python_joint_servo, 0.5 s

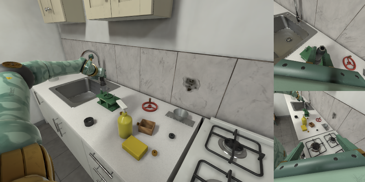R joints 71 47 -7 130 -114 110 -44, 378 -167 1317, 43 76 -49, 89 -28 35, 110. L joints -15 103 6 68 -101 30 19, 519 762 1134, 71 44 -56, 53 -85 1, 20. Torso joints 352. Base. Head 44 27. Camera 127 65 1418, 64 62 -46, 69 -72 0
right.servo_j([1.237, 0.817, -0.128, 2.270, -1.992, 1.917, -0.760])
right.gripper.move(0.110)
left.servo_j([-0.269, 1.801, 0.112, 1.183, -1.771, 0.532, 0.324])
left.gripper.move(0.020)
torso.move(0.352)
base.move(0.000, 0.000, 0.000)
head.move(0.767, 0.477)

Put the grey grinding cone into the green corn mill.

right.servo_j([1.234, 0.818, -0.123, 2.273, -1.989, 1.918, -0.760])
left.servo_j([-0.813, 1.944, 0.498, 0.843, -1.259, 0.481, -0.057])
left.gripper.move(0.012)
